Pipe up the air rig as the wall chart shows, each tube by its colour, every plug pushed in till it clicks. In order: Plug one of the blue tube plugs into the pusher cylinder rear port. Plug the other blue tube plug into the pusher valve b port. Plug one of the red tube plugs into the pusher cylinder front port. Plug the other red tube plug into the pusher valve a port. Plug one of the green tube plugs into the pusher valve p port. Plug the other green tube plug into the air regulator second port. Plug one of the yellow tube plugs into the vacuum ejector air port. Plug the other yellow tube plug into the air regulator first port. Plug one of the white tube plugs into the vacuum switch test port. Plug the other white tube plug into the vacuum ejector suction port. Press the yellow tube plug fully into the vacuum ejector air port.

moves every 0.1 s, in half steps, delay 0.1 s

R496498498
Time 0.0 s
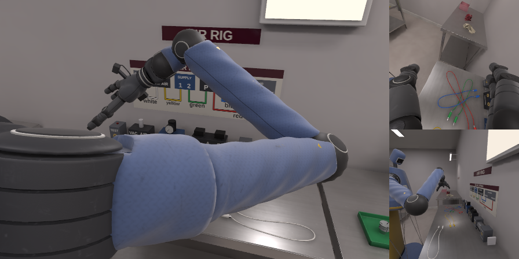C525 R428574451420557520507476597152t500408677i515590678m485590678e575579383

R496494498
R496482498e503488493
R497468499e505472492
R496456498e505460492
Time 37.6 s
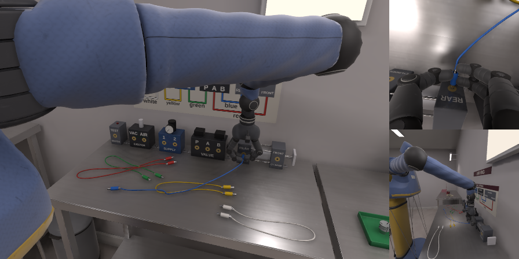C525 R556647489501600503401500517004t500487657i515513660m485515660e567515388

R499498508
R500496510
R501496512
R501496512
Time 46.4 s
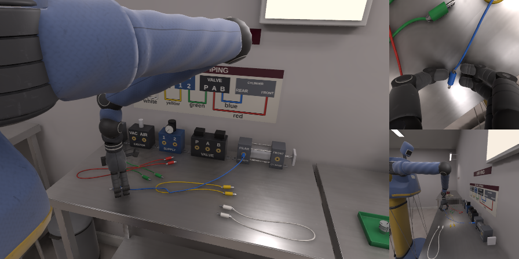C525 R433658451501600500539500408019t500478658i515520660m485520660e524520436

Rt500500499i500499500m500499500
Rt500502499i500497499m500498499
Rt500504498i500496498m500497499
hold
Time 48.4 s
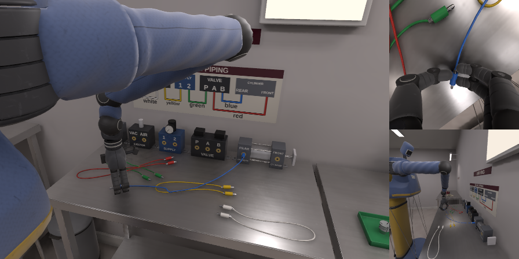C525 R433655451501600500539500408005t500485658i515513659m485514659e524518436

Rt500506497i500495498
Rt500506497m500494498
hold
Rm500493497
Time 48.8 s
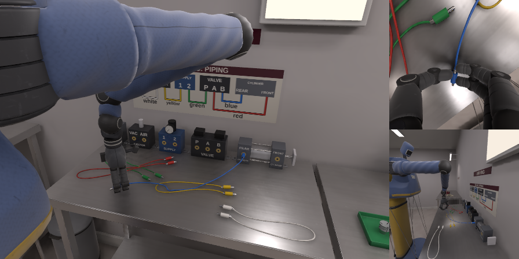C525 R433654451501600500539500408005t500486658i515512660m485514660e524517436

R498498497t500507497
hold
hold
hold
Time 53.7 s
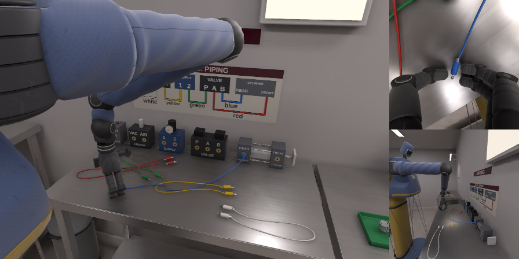C525 R427658449501600500552499414023t500477659i515522660m485522660e519520439

R516498505
R515498504
R510500503
R506502501
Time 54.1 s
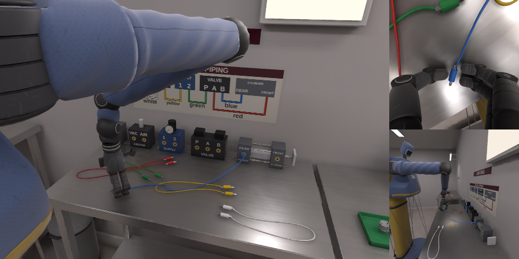C525 R431658450501600500552500414023t500477659i515522660m485522660e523519437

R503502500
R500504500
hold
Rm500500501
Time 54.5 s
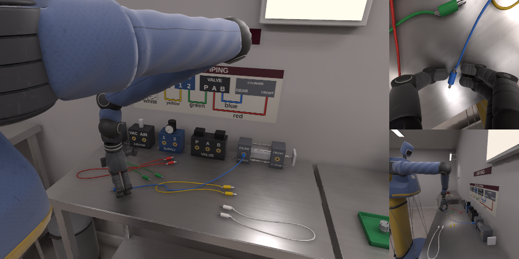C525 R432658450501600500552500415022t500477658i515522660m485522659e523519436

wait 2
Rt500504501i500495501m500496501
hold
Ri500496500m500496500
Rt500500499i500499500m500499500
Rt500502499i500498499m500498499
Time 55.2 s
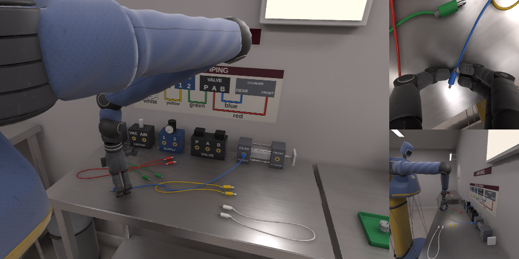C525 R432658451501600500552500414014t500481658i515517660m485518660e524519436

Rt500503499i500497499m500497499
Rt500504499i500497499
hold
Ri500498500m500498500
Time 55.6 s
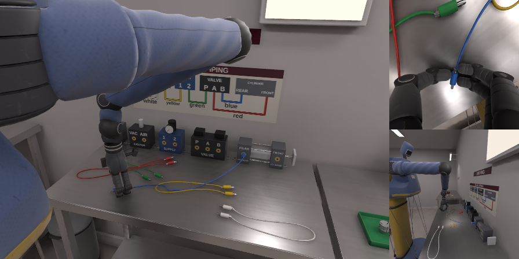C525 R433658451501600500552500414010t500483657i515515659m485516659e523520436

Rt500502500i500498500
Rm500498500
Rm500498500
Rt500503499i500496499m500496499
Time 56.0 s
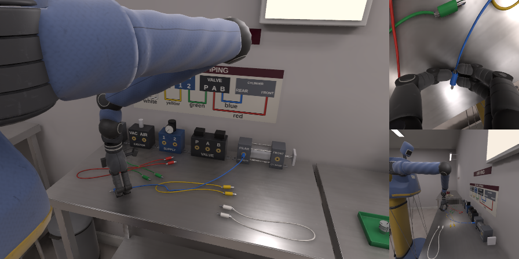C525 R433658450501600500552499414008t500484657i515515659m485515659e523520436

Rt500505498i500495499m500495499
hold
Rt500505498i500495498m500495499
R496500498t500505498
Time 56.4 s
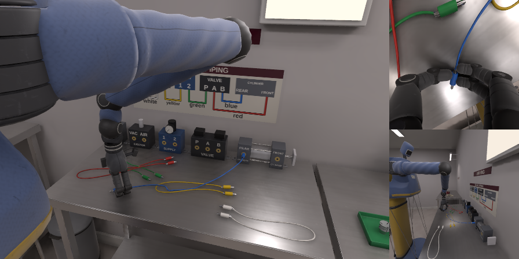C525 R433658450501600500552499414006t500485657i515514659m485514659e523519436

R496496498e504494499
R497492500
R497486500
R496480498t500506498i500495498m500494498
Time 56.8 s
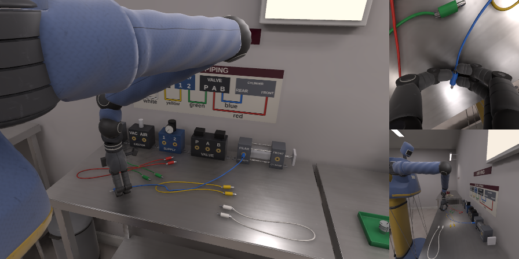C525 R433658451501600500552500414006t500485657i515514659m485514660e523518437

R498480497
R498484497
Rt500506497i500494498
R497496500
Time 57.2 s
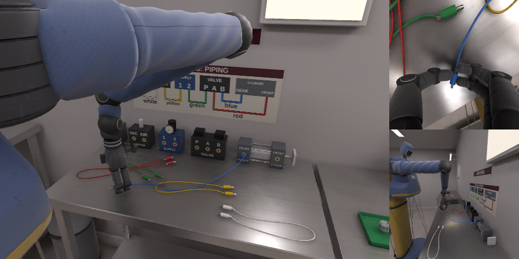C525 R432654450501600500552500414006t500486658i515514660m485514660e524516436

hold
hold
R499486498t500508496i500492496m500492496
R500470500
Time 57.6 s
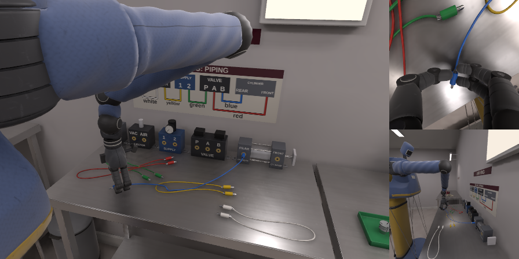C525 R432653450501600500552500414005t500486658i515513660m485514660e524515436

R504452502503502500500t500509495
R511440504506508501500m500491496
R521434504514516502500e537456470
R529434508527524502500e549456459
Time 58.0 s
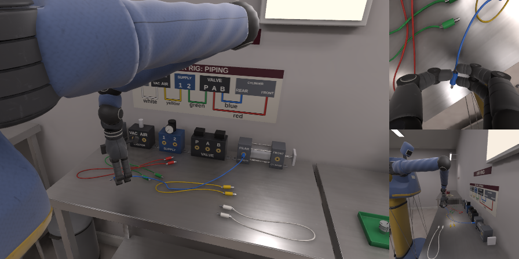C525 R435643451500600504548503412005t500486658i515513660m485514660e527510434

R537438510538530504500
R540444510543532508500
R544450512546534508500
R548458514546536508500
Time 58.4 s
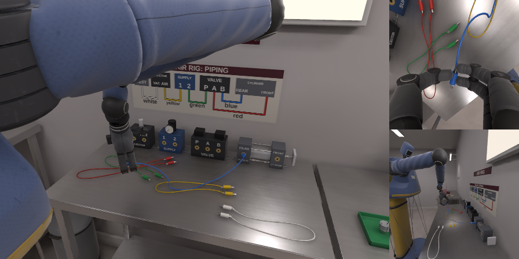C525 R444630455500595532526531409005t500486658i515513660m485514660e539502424

R553462518540538510500
R560466520532542513500e555508437
R566470521520546517500e555502434
R570474523512546519500e555498429
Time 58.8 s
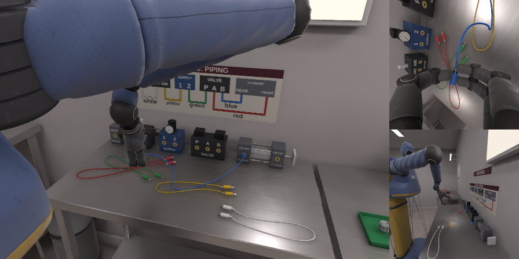C525 R457622460505583555495555417005t500486658i515513660m485514660e550503412

R572480523508548521500e552496429
R572484523507548522500
R572490523507548522500
R572496523508548521500
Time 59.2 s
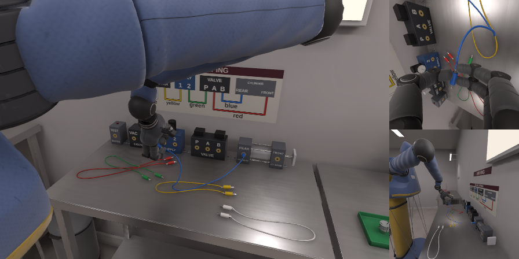C525 R474619465512582557457556429005t500486658i515513660m485514660e560502399

R572502523508548521500
R572508523510548523500e535520436
R572514523510546523500e533522438
R571520522510546523500e529524446
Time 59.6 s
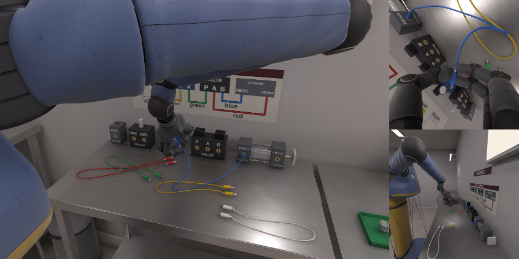C525 R491620471518581556425549454005t500486658i515513660m485514660e567505386

R568526521501544524500e523520458
R565530524489542528500e516510471
R558534524477538530500
R554536522467536530500
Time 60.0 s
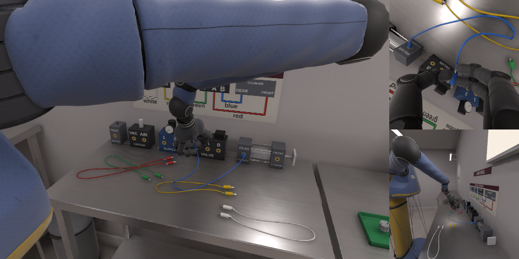C525 R506627476519586547407530481005t500486658i515513660m485514660e571508379

R550538523460534527500
R548540527460532527500
R544540529465530523500
R542538529470526517500
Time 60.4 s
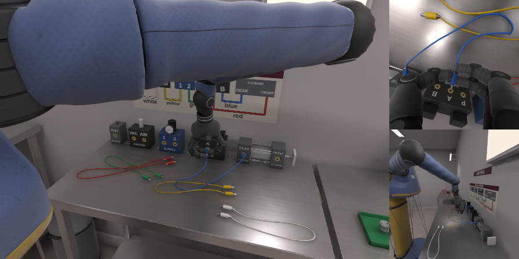C525 R518637481507598517400507501005t500486658i515513660m485514660e569509384

R536536531482520509500e475518551
R528532534492512503500
R520522530498506501500
R512512526500502500500
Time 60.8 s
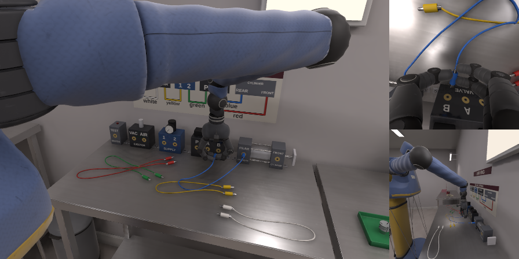C525 R525646488501600504401500514005t500486658i515513660m485514660e564513394

R506504518
R502500513
hold
R498496501
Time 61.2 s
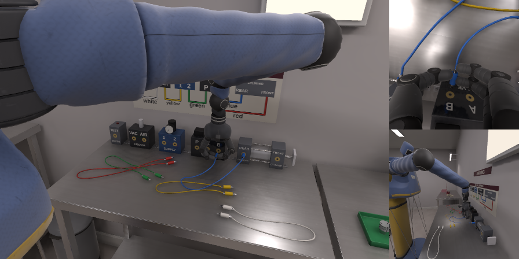C525 R527647492501600504401500514005t500486658i515513660m485514660e562515397

R497496500
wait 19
R498496501
R500496507497500500500t500512493i500489494m500489494
R502496516496500501500
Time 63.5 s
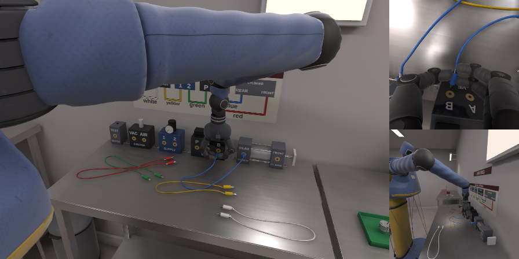C525 R527647492501600505401500514005t500486658i515513660m485514660e561515397

R502496516496500501500t500513493m500488494
R501498512i500489494
R499498508
R500496507
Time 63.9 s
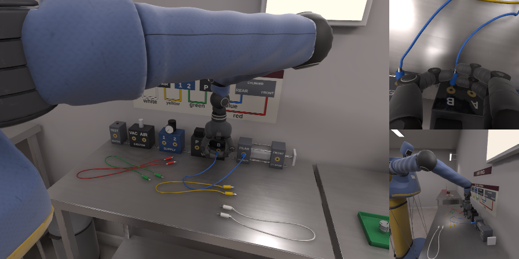C525 R528647496500600502401500514004t500487658i515513660m485514660e559515401

R502496506t500511493m500489494
R500496507t500509495i500492496m500491496
R499496508
R500496510t500510494i500491495m500490495
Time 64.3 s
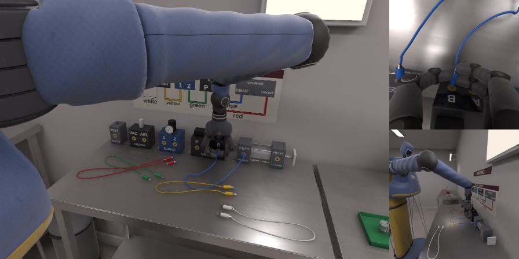C525 R529647497501600502401500514004t500487658i515513660m485514660e558515402

R501496512t500511493i500489494m500489494
R501498512t500513492i500488493m500487493
R501496514
R500496517e488500517
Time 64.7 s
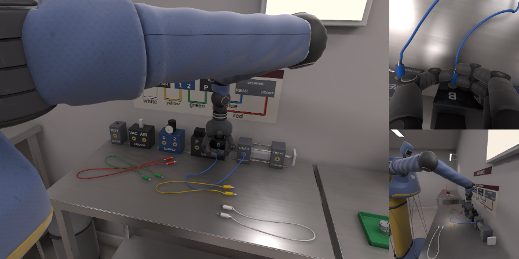C525 R529647499501600502401500514004t500487658i515513660m485514660e557515404

R502498519t500512493e488502517
R502498516e489502516
R499496508
R498496504
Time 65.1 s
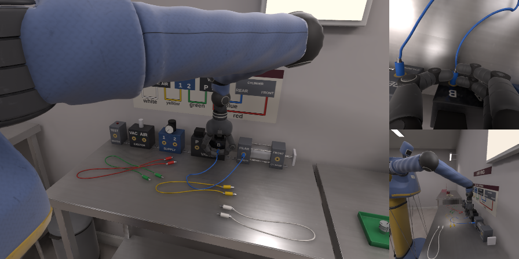C525 R529647500501600502401500514004t500487657i515513660m485514660e556515405

R496498498
R496498495
R496498495
hold
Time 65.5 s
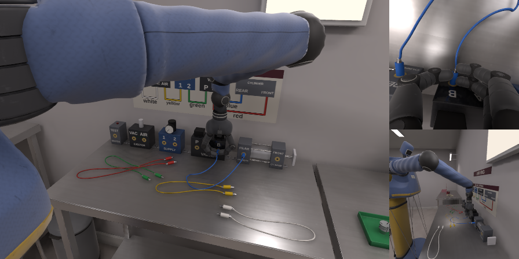C525 R529647500501600502401500514004t500487657i515513660m485514660e556515404

hold
R495498496t500510494i500490494m500489494
Rt500503497i500498497m500497497
Rt500493501i500506499m500505499
Rt500490502i500509500m500508500
Rt500490502i500509500m500508500
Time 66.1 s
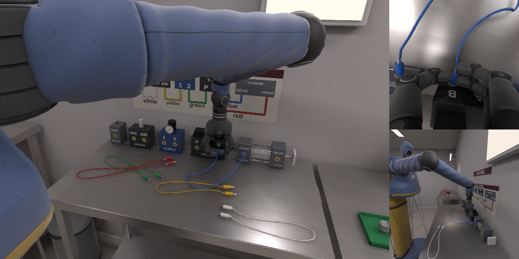C525 R529647500501600502401500514007t500485657i515514660m485515660e557515404

Rt500494501i500505501
Rt500499500m500502500
hold
R498490497
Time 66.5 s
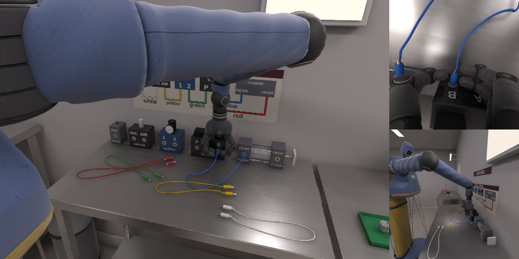C525 R529647500501600502401500514023t500476659i515522660m485522660e557515404

R495478494
R490464487
R483448478
R472440469506500498500
